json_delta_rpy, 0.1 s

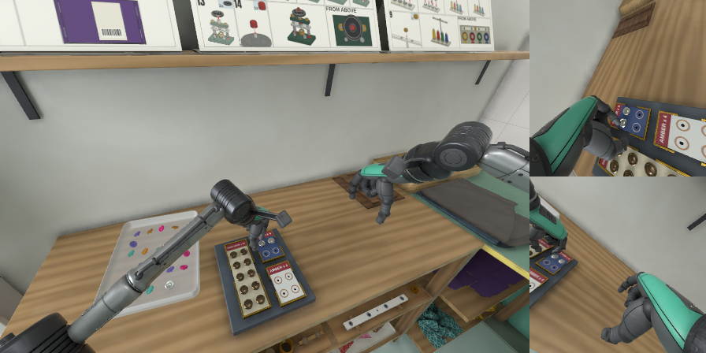R 491 -289 201, 0 -1 -100, 97 26 0, 49, tips 15 3 125, 15 91 125, 6 43 74, -10 40 66, -22 39 60. L 523 -38 66, -9 4 -100, -87 48 10, 14, tips 15 -26 124, 15 -67 125, 7 -44 73, -10 -40 65, -21 -39 59. Base. Head -6 26. Camera 146 -11 521, 83 -9 -54, -10 -99 1

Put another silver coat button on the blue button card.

{"right": {"grip": 0.52}, "left": {"position": {"x": -7.2, "y": 24.9, "z": 0.6}, "rotation": {"roll": -0.5, "pitch": -0.4, "yaw": -5.9}, "thumb": {"thumb_x": 0.0, "thumb_y": -2.5, "thumb_z": 0.0}, "index": {"index_x": 0.3, "index_y": 1.6, "index_z": -0.1}, "little": {"little_x": 1.0, "little_y": 0.0, "little_z": -1.2}}}
